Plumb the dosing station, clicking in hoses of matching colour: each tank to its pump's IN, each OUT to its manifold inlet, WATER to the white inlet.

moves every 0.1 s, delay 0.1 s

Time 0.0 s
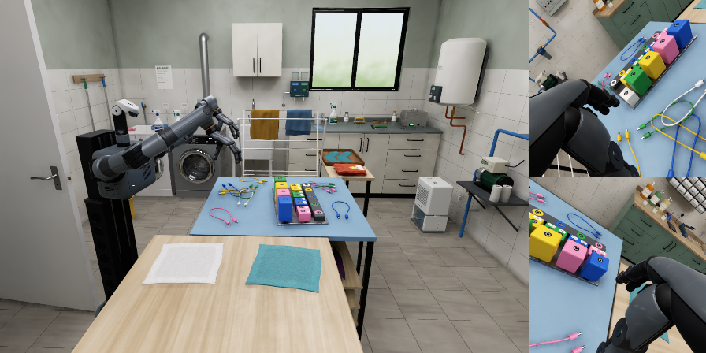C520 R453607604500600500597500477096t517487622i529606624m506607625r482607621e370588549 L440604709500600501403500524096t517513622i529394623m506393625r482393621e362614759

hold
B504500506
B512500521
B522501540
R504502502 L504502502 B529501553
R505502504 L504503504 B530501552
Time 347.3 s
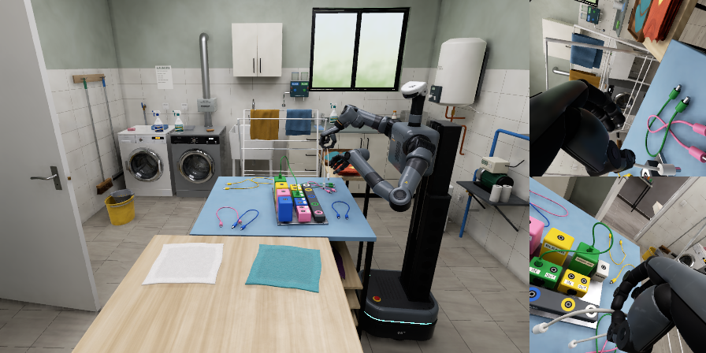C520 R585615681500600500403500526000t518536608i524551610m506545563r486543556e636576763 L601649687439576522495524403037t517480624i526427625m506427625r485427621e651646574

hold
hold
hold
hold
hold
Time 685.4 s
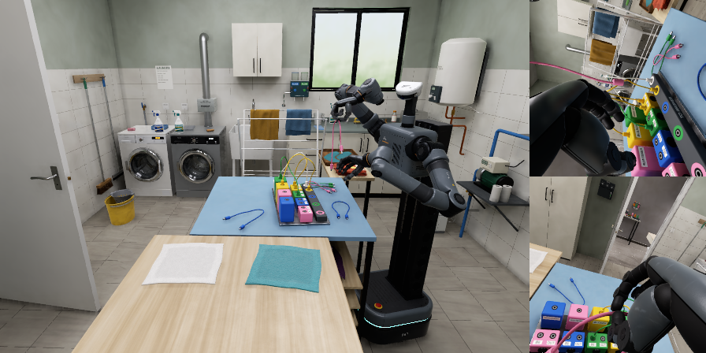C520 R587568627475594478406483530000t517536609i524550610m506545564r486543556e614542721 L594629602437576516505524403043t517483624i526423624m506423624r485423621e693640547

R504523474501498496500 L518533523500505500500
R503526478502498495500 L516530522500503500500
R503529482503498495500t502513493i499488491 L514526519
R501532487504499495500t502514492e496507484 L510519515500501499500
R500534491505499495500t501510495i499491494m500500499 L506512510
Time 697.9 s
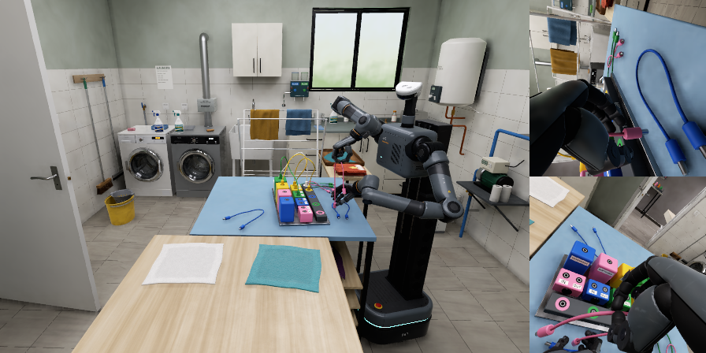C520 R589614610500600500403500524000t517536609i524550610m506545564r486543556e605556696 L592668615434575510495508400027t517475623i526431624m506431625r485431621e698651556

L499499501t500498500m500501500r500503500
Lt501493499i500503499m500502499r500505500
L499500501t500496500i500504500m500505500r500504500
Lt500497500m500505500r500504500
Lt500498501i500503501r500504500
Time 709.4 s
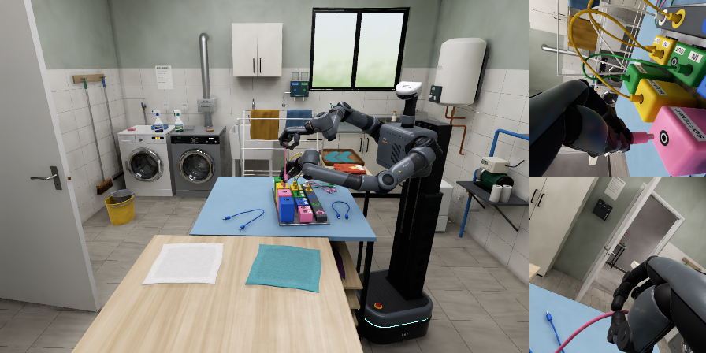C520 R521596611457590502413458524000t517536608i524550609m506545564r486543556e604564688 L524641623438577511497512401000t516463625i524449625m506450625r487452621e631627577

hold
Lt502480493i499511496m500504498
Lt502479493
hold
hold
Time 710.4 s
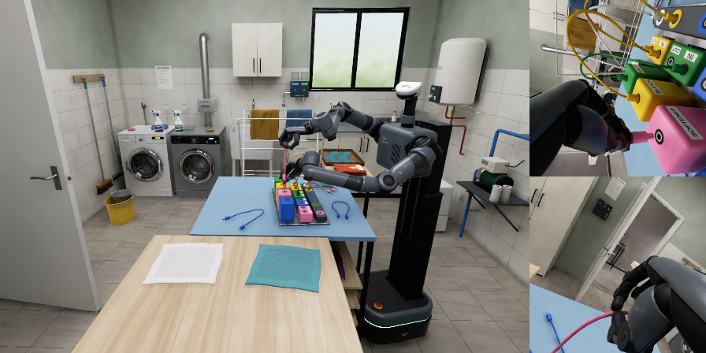C520 R521596611457590502413458524000t517536608i524550609m506545564r486543556e604564688 L525642622438577511497512401000t516462625i524448625m506451625r487452621e632628576

L501505500
L500506502t503477492
L500506503t503476491m500505497
L500504502
Lt503475491i499514494
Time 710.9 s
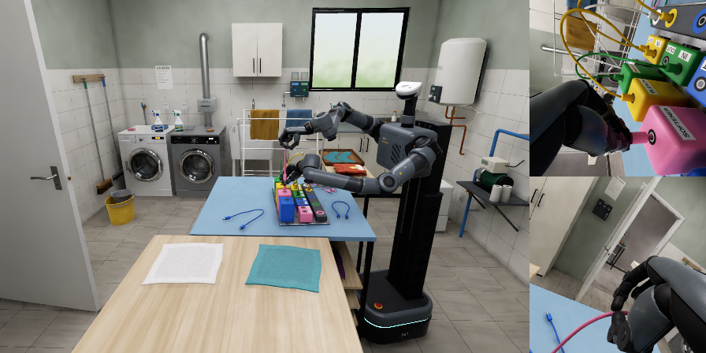C520 R521596611457590502413458524000t517536608i524550609m506545564r486543556e604564688 L525645622438577511497512401000t516462625i524448625m506451625r487452621e633629577

Lt503473490i499515494m500506497
hold
hold
hold
hold
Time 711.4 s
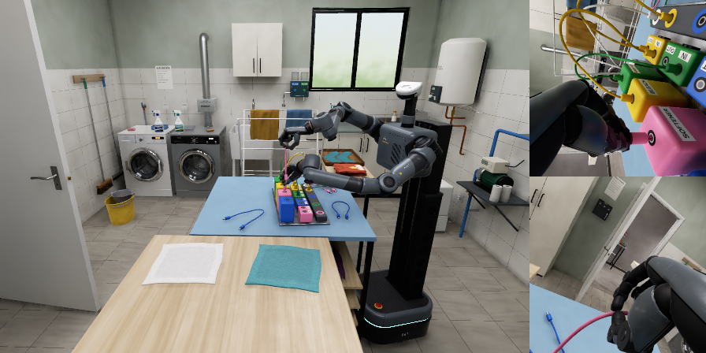C520 R521596611457590502413458524000t517536608i524550609m506545564r486543556e604564688 L525645622437577511497512401000t516462625i524449625m506451625r487452621e633630577

hold
hold
hold
hold
hold
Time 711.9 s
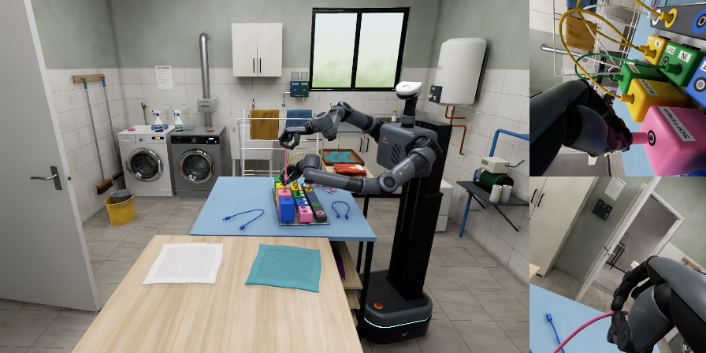C520 R521596611457590502413458524000t517536608i524550609m506545564r486543556e604564688 L525645622437577511497512401000t516462625i524449625m506451625r487452621e633630577

L500507499
L499512498500500499500t504468487i499518492m500507496
L499516498t504467486i498519492m500508496
L498518498499500498500
L498521498t505468486
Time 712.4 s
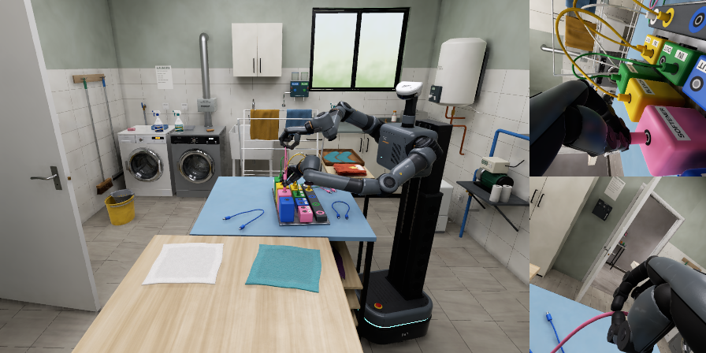C520 R522595611457590502413457524000t517536608i524550609m506545564r486543556e604564688 L525647622437577512496512401000t515461625i524449625m506451624r487452621e633630577

L497524497t506470487i499516493
L495526496499500497500t505475490i499513494m500505497
L495524496t504480493i499511496m500504498
L495524496t504485495i499507497m500503498
Lt504489497i500505498m500502499
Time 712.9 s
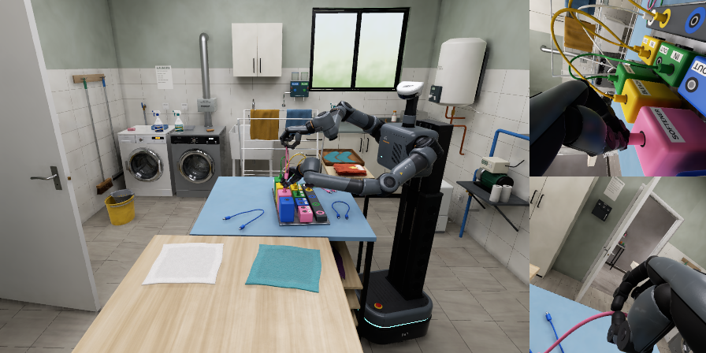C520 R523595611456590502413457524000t517536608i524550609m506545564r486543556e604564688 L526649622438577512496512401000t514459625i524451624m506451624r487452621e633630578

hold
Lt504487496i499507497
Lt505486496m500503499
Lt505485495i499508497
Lt505484495i499509497m500504499
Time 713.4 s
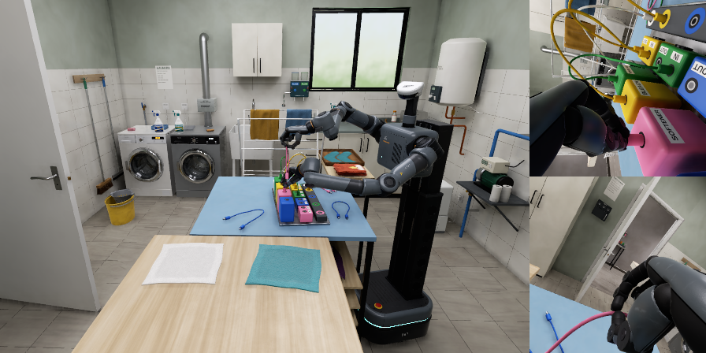C520 R523595611456590502413457524000t517536608i524550609m506545564r486543556e604564688 L526649623438577513496513401000t513460625i524450625m506450625r487452621e633631578

Lt505483494i499510496m500504498
Lt505482494m500505498
Lt506481493i499510496
Lt505484495i499507497m500504498
Lt505489497i500505499m500503499
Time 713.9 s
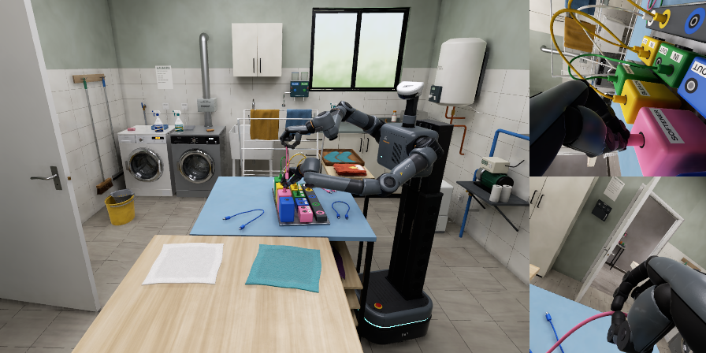C520 R523595611456590502413457524000t517536608i524550609m506545564r486543556e604564688 L526649623438577512496512401000t513460624i524452624m506451625r487452621e633631578

hold
hold
Lt505488497
hold
hold
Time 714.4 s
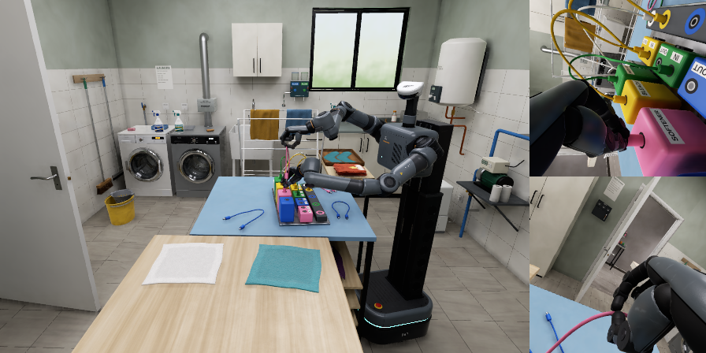C520 R523595611456590502413457524000t517536608i524550609m506545564r486543556e604564688 L526649623438577513496513401000t513460624i524450625m506450625r487452621e633631578

Lt505487496i499507497m500504498
Lt505486496i499508497
Lt505485496
Lt505484495i499509497m500505498
Lt506483494i499510496
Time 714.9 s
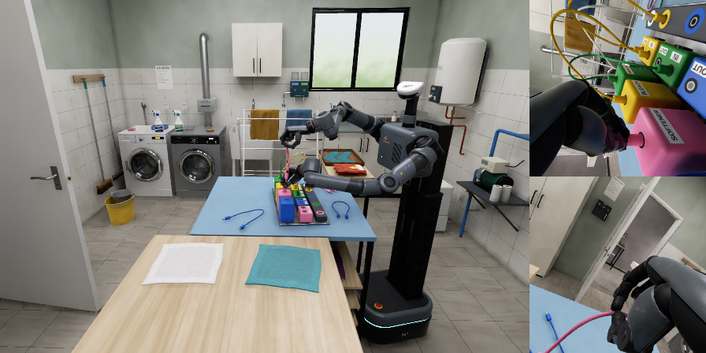C520 R523595611456590502413457524000t517536608i524550609m506545564r486543556e604564688 L526649623438577513496513401000t513459624i524450625m506450625r487452621e633631578

Lt506482494m500506497
Lt506481493i499510496
Lt506480493i499510496
Lt506479493i499510496m500506497
Lt506478492i499511496
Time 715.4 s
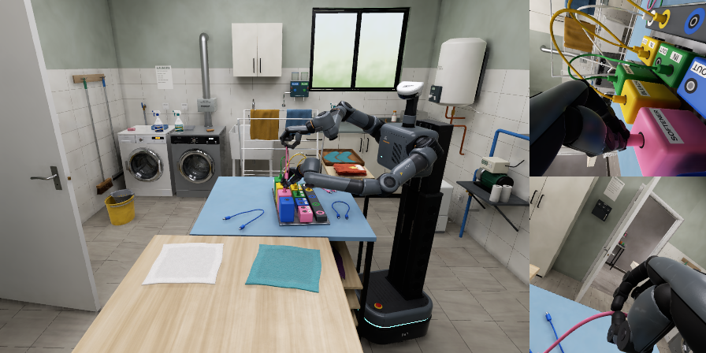C520 R523595611456590502413457524000t517536608i524550609m506545564r486543556e604564688 L526649623438577512496512401000t513459624i524452624m506450625r487452621e633631578

Lt506477491i499512495
Lt506476491m500507497
Lt507475490i499513494m500508496
Lt507474490i499514494
Lt507473489
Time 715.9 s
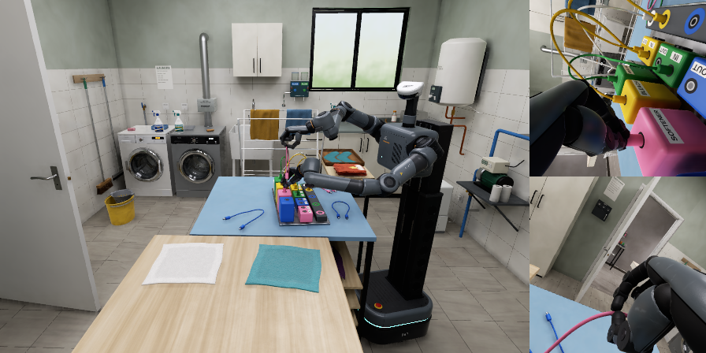C520 R523595611456590502413457524000t517536608i524550609m506545564r486543556e604564688 L526649623438577513496513401000t513459624i524451624m506450625r487452621e633631578

Lt507472488i499515493
Li499515493m500509496
Lt507471487i499516492m500509495
Lt507470487
hold
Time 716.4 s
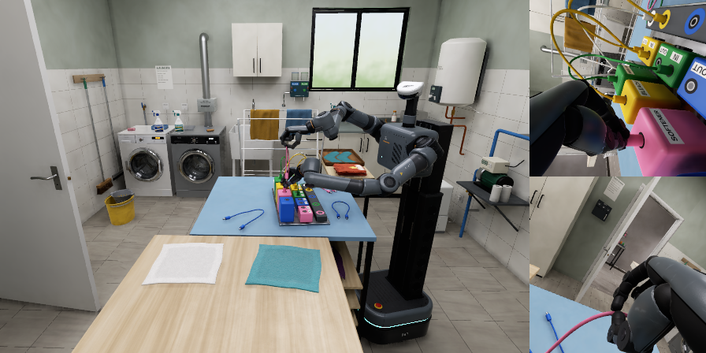C520 R523595611456590502413457524000t517536608i524550609m506545564r486543556e604564688 L526649623438577513496513401000t513458624i524451624m506449625r487452621e633631578

hold
hold
hold
hold
L495516496499500499500t507472488i499516493m500509496
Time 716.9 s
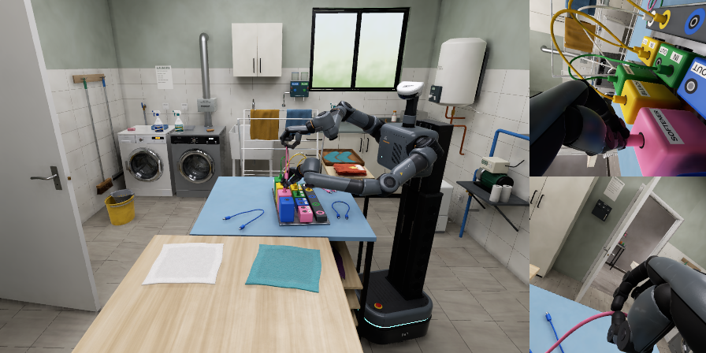C520 R523595611456590502413457524000t517536608i524550609m506545564r486543556e604564688 L526649623438577513496513401000t512458624i524450625m506449625r487452621e633631578

L497509497500500500500t506485494i500506497m500501498r499494501
L498503498t504505498i501491500m500490499r499484501
L499497500t504516500i502482501m500485500r498481500
R499500500 L500496501t504519500i502479501m500485500r499485499
L501495503t501514500i502484499m500484500r499489499
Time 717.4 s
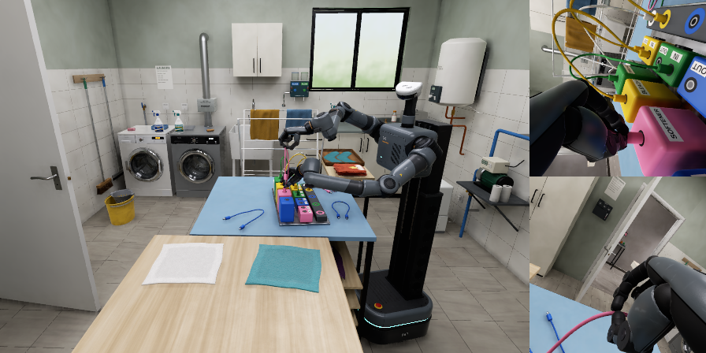C520 R521596610457590502413458524000t517536608i524550609m506545564r486543556e604564688 L526649622438578513496513401002t516461623i524443625m506444624r486439621e634631577

R503499501500499500500 L503497502t500505500i501494499m500489500r500496500
R504500500500497500500 L505498500i500502499m500497500r500500501
R505501498501495499500 L510499499m500502500
R507501497502492499500 L516498499m500504500r500502500
R511501497502489498500 L523498499
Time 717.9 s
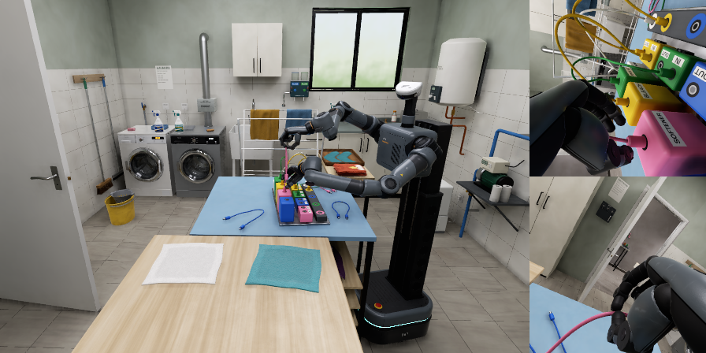C520 R522596610457590501411458520000t517536608i524550609m506545564r486543556e604563690 L528647622438577513496513401028t517475624i526431624m506429624r485431621e635632575

R514501498502487497500 L527497499e518514487
R517501497503484497500 L524498499
R519502496504481497500 L520499499
R519504495505479496500 L527500498
R520505495505478496500t501509496i499493495e499495521 L539500497
